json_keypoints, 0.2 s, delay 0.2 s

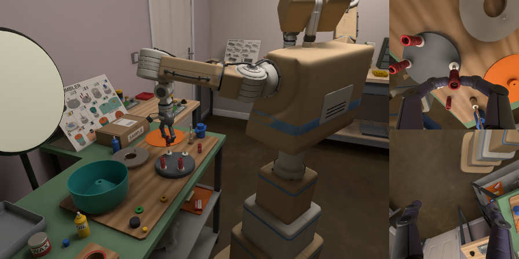R 317 -350 1156, 0 0 -100, 0 100 0, 126, tips 0 -74 146, 0 74 147. L 392 355 962, 0 0 -100, 100 -6 0, 15, tips 0 17 129, 0 -15 130. Base. Camera -452 829 1495, 72 -53 -45, -60 -80 -1
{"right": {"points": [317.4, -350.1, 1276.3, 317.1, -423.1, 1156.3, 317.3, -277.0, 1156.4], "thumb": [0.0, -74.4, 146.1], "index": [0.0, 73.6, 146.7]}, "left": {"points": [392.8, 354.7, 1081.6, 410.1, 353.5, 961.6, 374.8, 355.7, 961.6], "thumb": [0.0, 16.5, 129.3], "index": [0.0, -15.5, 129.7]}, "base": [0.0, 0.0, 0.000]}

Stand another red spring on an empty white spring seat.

{"right": {"points": [317.0, -349.9, 1276.5, 316.7, -422.9, 1156.5, 316.9, -276.8, 1156.5]}, "left": {"points": [392.3, 355.5, 1073.3, 402.6, 354.7, 953.3, 382.2, 355.9, 953.3], "thumb": [0.0, 12.7, 127.4], "index": [0.0, -8.8, 126.7]}}
